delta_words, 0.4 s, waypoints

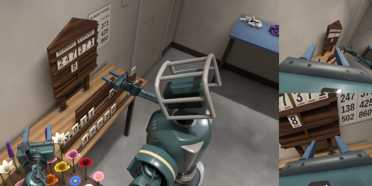R -70 984 1188, -84 0 54, 54 0 84, 62. L -267 734 545, -23 3 97, 97 0 23, 62. Base. Camera 1212, 9 68 73, 99 -13 0

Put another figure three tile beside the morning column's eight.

R right 110 down 77 away 55 ccw 4 L right 0 B500500500
